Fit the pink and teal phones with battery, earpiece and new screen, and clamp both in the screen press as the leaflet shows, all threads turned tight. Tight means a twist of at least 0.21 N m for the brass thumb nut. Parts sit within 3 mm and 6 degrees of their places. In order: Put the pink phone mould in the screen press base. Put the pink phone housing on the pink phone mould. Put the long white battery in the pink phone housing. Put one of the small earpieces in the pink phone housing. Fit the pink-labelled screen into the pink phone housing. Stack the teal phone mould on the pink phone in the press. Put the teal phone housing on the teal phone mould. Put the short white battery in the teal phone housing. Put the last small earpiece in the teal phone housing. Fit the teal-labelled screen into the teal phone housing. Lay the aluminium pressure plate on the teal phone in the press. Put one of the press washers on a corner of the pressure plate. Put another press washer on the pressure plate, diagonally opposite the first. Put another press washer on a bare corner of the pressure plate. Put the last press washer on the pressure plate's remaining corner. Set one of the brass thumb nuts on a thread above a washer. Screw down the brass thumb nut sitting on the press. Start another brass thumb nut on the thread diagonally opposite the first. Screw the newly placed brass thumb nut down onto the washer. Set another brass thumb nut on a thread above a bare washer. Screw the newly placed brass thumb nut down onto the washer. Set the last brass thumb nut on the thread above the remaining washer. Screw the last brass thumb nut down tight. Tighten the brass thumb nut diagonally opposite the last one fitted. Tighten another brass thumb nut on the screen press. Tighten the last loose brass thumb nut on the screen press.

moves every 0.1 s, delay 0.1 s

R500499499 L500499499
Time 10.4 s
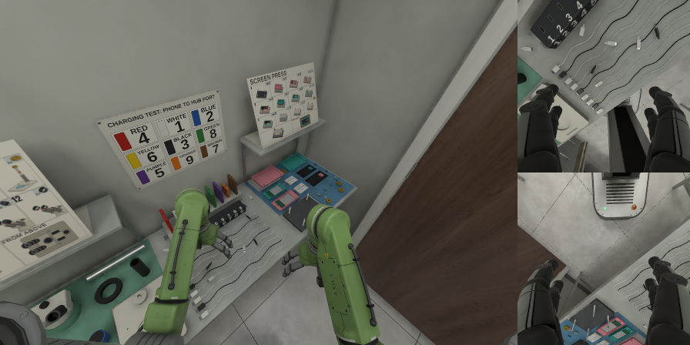C543 R538657308500600500400500504126t518426647i518574647m482574647r482426647e549619236 L456662326500600500600500496126t518574647i518426647m482426647r482574647e451620252

B501498501
B503494504
B506488508
B509482512
B512476516
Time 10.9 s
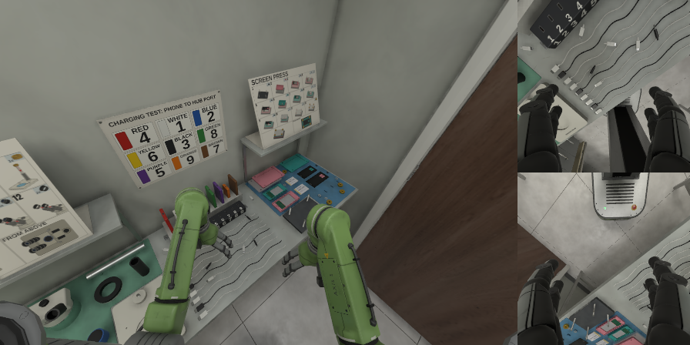C542 R539657308500600500400500504126t518426647i518574647m482574647r482426647e551619237 L456662326500600500600500496126t518574647i518426647m482426647r482574647e453620252

B515470520
B518465523
B521460527
B524455530
B526451533
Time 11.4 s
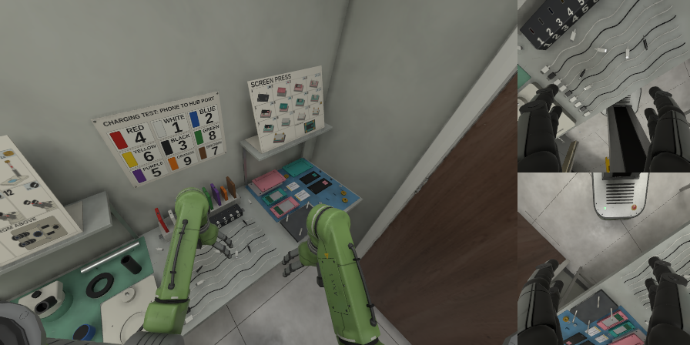C542 R539657308500600500400500504126t518426647i518574647m482574647r482426647e550619237 L456662326500600500600500496126t518574647i518426647m482426647r482574647e452620252

B528447536
B530443538
B531440540
B533438542
B534436543
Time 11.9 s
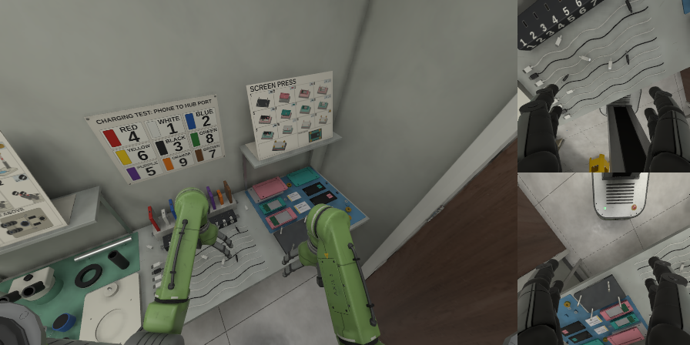C542 R538657308500600500400500504126t518426647i518574647m482574647r482426647e549619237 L456661326500600500600500496126t518574647i518426647m482426647r482574647e451620252

B535435544
B535435544
B536434545
B536434545
B535435544
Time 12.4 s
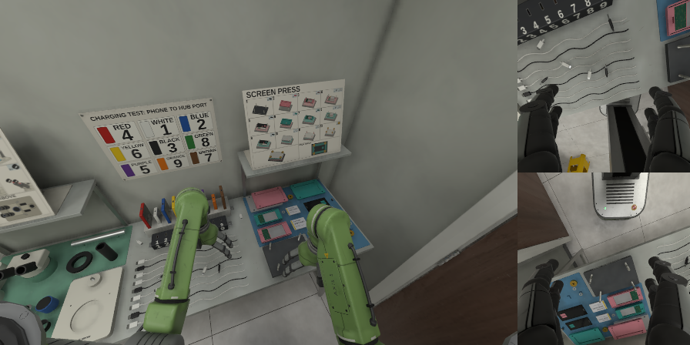C543 R538657308500600500400500504126t518426647i518574647m482574647r482426647e549619236 L456661326500600500600500496126t518574647i518426647m482426647r482574647e451620252

B534436543
B533438542
R499500499 L499500499 B532441540
B530444538
B528447536
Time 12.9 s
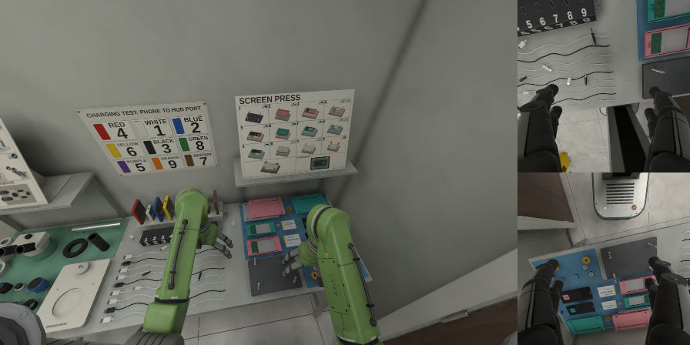C543 R538657308500600500400500504126t518426647i518574647m482574647r482426647e549619236 L455662326500600500600500496126t518574647i518426647m482426647r482574647e450620252

B526450534
B523455530
B521460527
B518464524
B515470520
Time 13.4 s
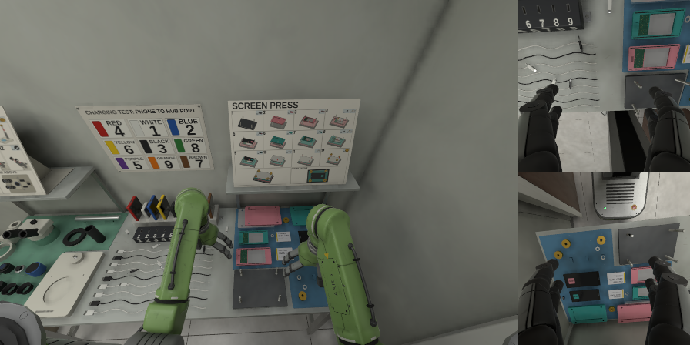C543 R538657308500600500400500504126t518426647i518574647m482574647r482426647e548619236 L455662325500600500600500496126t518574647i518426647m482426647r482574647e450620251

B512475516
B510481512
B507487509
B503494505
hold
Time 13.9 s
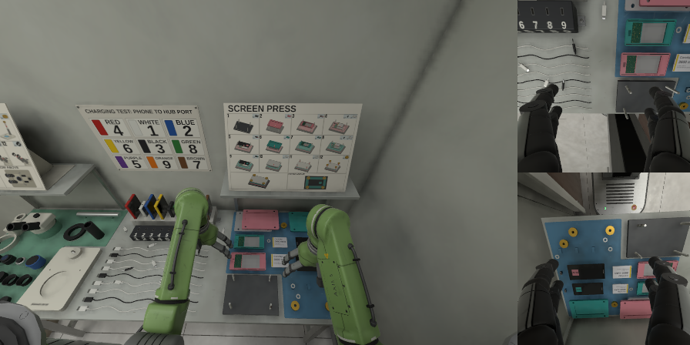C543 R538657308500600500400500504126t518426647i518574647m482574647r482426647e548619235 L455662325500600500600500496126t518574647i518426647m482426647r482574647e450620251

hold
hold
hold
hold
hold
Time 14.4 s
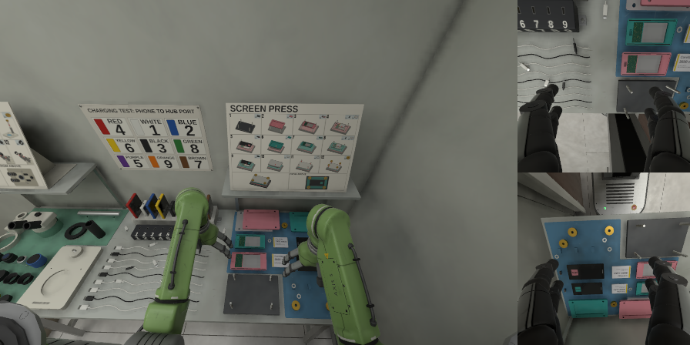C543 R538657308500600500400500504126t518426647i518574647m482574647r482426647e550619236 L456662326500600500600500496126t518574647i518426647m482426647r482574647e451620252

hold
hold
hold
R502501501503496496500 L503497502501499498500
R506502504506491492500 L509494506503498495500
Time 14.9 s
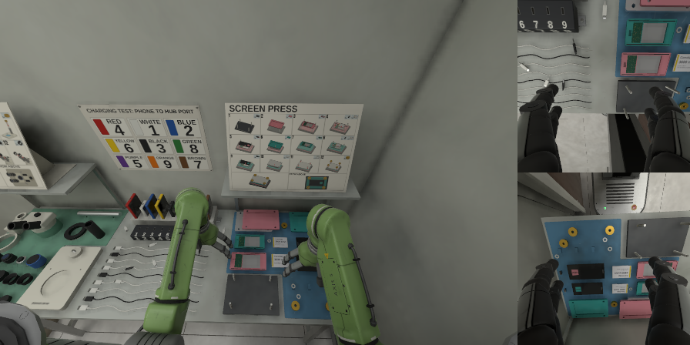C543 R539657309502600501400502501126t518426647i518574647m482574647r482426647e550620236 L456661326501600500600499497126t518574647i518426647m482426647r482574647e451620252

R510503509511485487500 L515490512505496491500
R513503513515480482500 L520487516506494488500
R515500518518478479500 L523485517507493487500
R515496522519478479500 L524485518508493486500
R513491525521478479500 L524485518508494486500
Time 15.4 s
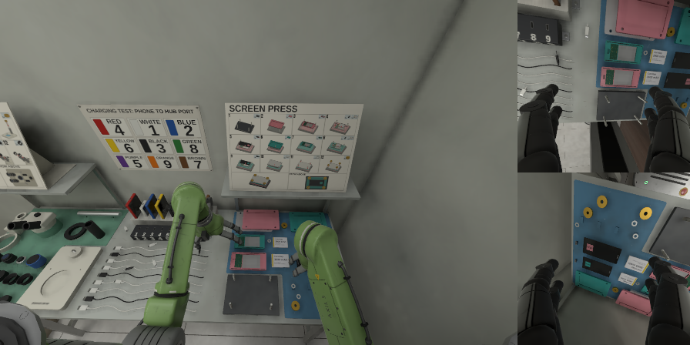C543 R546658318527591532411536473126t518426647i518574647m482574647r482426647e552627229 L467655335520597512598479506126t518574647i518426647m482426647r482574647e451619254

R510487527522478478500 L523485518508494486500
R506482527522478478500 L523485518508493486500
R502478527523479479500 L523485518508493485500
R497475525523478480500 L521483518508494485500
R492474523523478480500e507503486 L517479517508494486500e499507503
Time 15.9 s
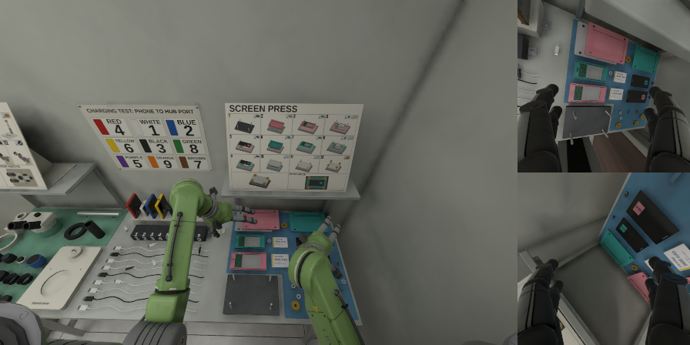C543 R549647334534557574445577466126t518426647i518574647m482574647r482426647e557633219 L480647345542586528588454512126t518574647i518426647m482426647r482574647e451621256

R486473519523477480500 L513475516507493486500
R480473515523476480500 L512474516507493486500
R474474510522475481500 L511472517507494486500
R468477506521475481500 L510473516507494486500
R463481501520474481500 L510473516507494486500
